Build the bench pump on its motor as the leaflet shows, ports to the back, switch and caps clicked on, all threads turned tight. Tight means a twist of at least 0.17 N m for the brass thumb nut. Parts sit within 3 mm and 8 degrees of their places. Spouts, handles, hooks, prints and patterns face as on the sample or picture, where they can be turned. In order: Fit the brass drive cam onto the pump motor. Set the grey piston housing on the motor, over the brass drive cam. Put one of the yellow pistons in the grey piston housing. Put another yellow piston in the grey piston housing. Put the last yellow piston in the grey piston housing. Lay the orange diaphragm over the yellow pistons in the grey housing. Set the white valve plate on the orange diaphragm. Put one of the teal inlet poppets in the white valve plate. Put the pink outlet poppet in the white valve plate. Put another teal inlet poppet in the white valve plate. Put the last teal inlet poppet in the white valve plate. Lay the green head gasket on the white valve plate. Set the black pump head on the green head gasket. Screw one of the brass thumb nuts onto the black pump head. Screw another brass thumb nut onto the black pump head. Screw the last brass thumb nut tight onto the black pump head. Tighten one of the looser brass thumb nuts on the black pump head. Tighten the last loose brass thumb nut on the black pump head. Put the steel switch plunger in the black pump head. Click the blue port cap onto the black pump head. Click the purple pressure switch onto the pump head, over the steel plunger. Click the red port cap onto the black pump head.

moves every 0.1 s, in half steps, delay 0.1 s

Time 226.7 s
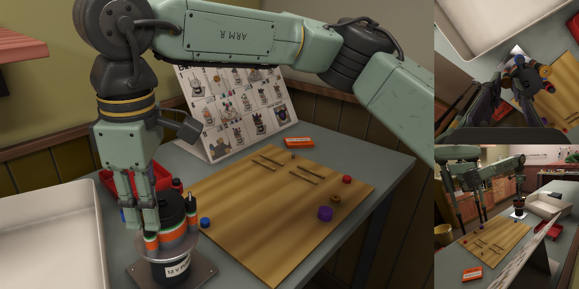C528 R472569330500600500531500595022e552525368

R500500500500622500500
R500500500500624500500
R500500500500624500500e504482494
R500500500500626500500e503490496
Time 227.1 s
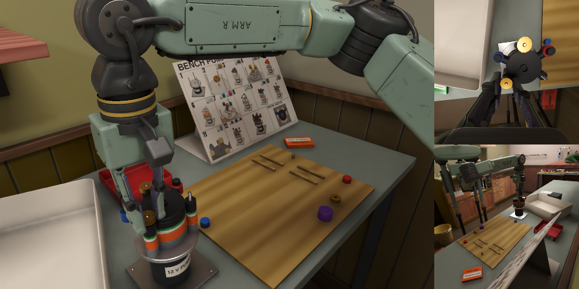C528 R472570329500600500593500537021e554519366

R500500500500622500500e498504501
R500500500500624500500e499496498
R500500500500622500500e496504502
R500500500500626500500e499496498
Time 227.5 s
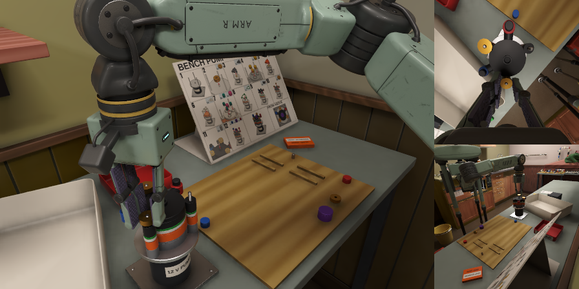C528 R472570329500600500588500453021e554518366

R500500500500622500500e498504501
R500500500500624500500e499496498
R500500500500626500500e499506503
R500500500500622500500e499498498
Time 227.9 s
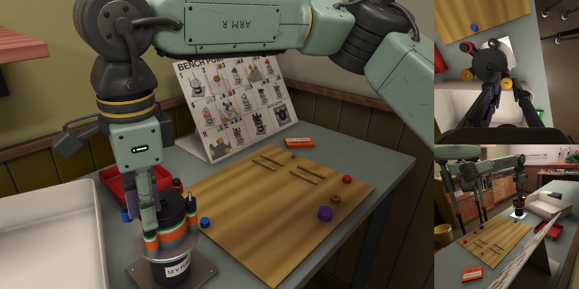C528 R472570329500600500521500402021e554518366

R500498500500624500500e498506501
R500498500500626500500e502496499
R500498500500624500500e499504503
R500498500500622500500e502496499
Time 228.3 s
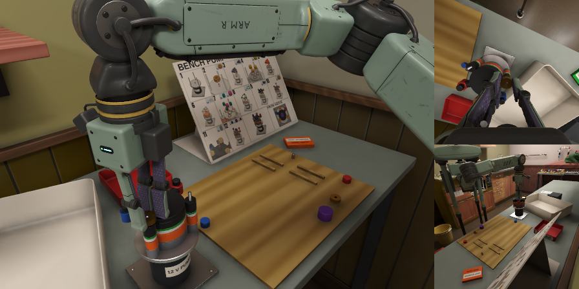C528 R472570329500600500439500421021e554519366

R501498502500624500500e501504502
R501498502500622500500
R501498502500624500500e503500501
R501498502500626500500e502496499
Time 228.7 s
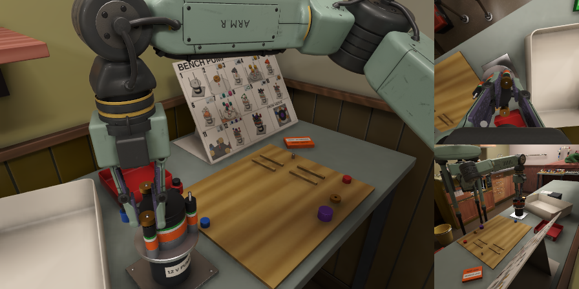C528 R472570329500600500400500496021e554518366

R501498502500620500500e505488496
R500498500500600500500e502498499
R500498500500574500500
R500498500500542500500e499504503
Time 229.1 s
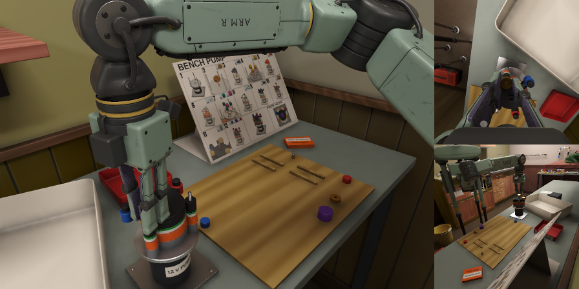C528 R472570329500600500422500562021e554517366

hold
hold
hold
R500498500500500500510
R500498500500500500507
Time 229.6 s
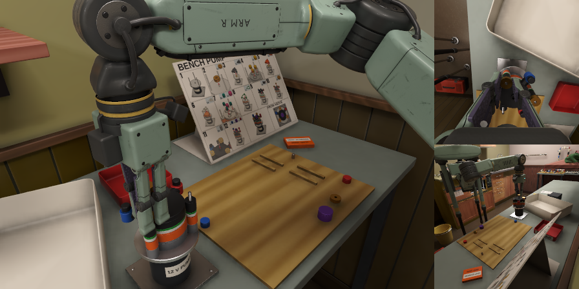C528 R472570329500600500426500567021e554518366

hold
hold
hold
hold
R500490500
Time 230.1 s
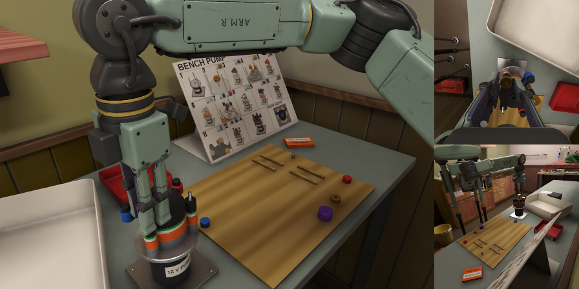C528 R472569329500600500426500567029e554517366

R503478501501498502500
R512464505503492501500
R524460513502484499505
R547470528499470498500
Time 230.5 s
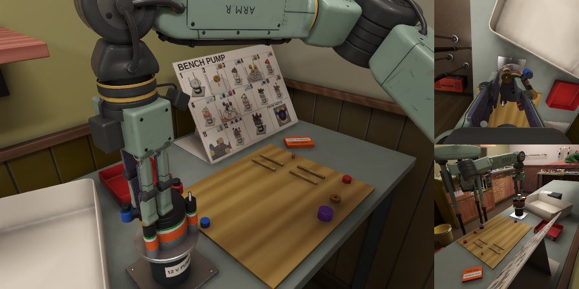C528 R474563331500600501422499563029e556515365

R569488542500458500500
R588506553500444500500e588542530
R593516555500434500500e593558531
R593526555499426498500e597552522
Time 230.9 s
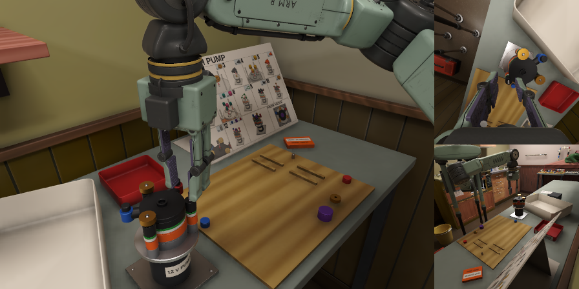C528 R490563340499600500405499530034e573522371

R591530554501422497500e605526505
R593534555501416497500e612510492
R593534555501412497500e613510485
R591536554499410498500e605522482
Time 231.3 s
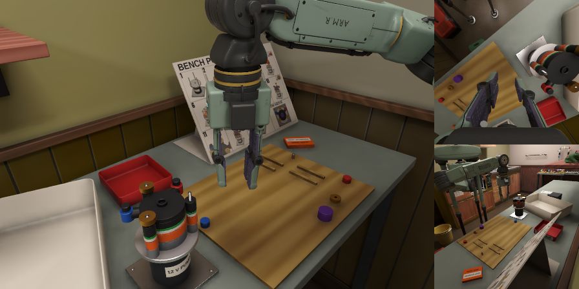C528 R509569351499600501404500474034e596527370

R591540554499406498500e603522474
R591540554499406498500e602522468
R591540554502406499500e597522462
R590542552502408499500e590530461
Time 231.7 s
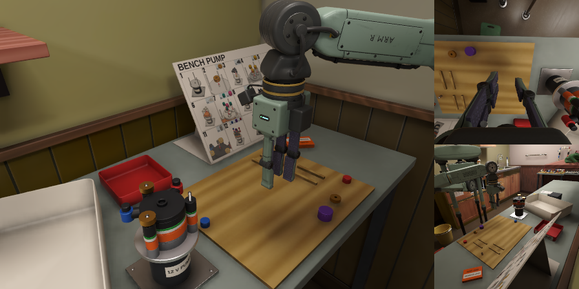C528 R527578362499600500439500421034e617532364

R588544553502410499500e587526455
R587546551499416498500e575532457
R588546553499420498500e569552460
R584546550502428499500e564554458
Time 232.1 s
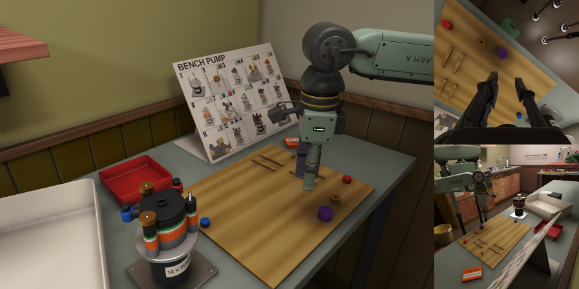C528 R546587373500600500495500400034e633540356

R581548547502436499500e557520452
R571546541501450497500e547502455
R560538536501462497500e534510465
R539528525502474499500
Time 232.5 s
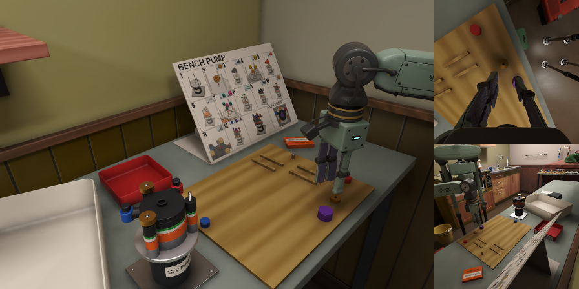C528 R560596382500600500532500405034e643544347

R522518514500486500500
R509510505500494500500
R504506503
hold
